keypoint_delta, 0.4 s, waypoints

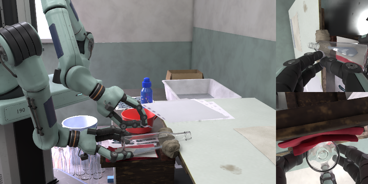R -46 479 987, 95 24 20, -14 -26 96, 65, tips 0 -45 177, 15 43 178, -15 43 178. L 7 386 995, 78 61 12, -61 79 -9, 0, tips 0 7 177, 15 -7 179, -15 -7 179. Camera 644, 0 27 96, 100 0 0

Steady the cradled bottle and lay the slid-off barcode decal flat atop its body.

R501500500497496514501504486t500505500i500497500m500497500 L494516499498503499503495500t500490496i500509496m500509497
